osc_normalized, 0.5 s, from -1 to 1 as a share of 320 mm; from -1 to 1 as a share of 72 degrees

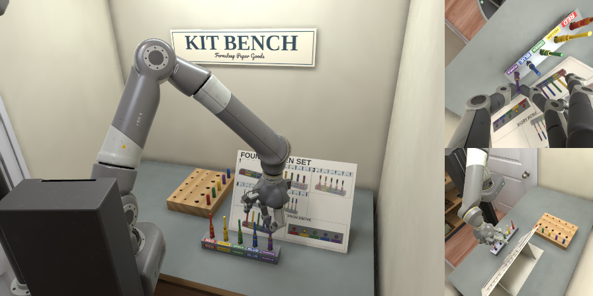R 289 -403 141, 5 4 -100, 87 49 6, 2, tips 0 -15 176, 30 99 175, 0 10 178, -30 95 176. Base. Camera -603 -364 875, 89 10 -45, 8 -100 -6

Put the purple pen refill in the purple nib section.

[0.000, 0.001, -0.021, 0.000, 0.000, 0.000, 1.00, 0.000, 0.000, 0.000, 0.000, 0.000, 0.000, 0.000, 0.000, 0.000, 0.000, 0.000, 0.000, 0.000, 0.000, 0.000]
